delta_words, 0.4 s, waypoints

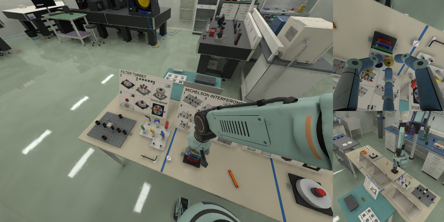R 133 534 192, 0 100 1, -86 0 50, 29, tips 0 -23 147, 19 12 147, -19 11 147. Base. Camera 699, 0 78 63, 100 0 0

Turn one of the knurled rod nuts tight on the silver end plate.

R right 0 ccw 52t500500500i500500500m500500500 B500500500
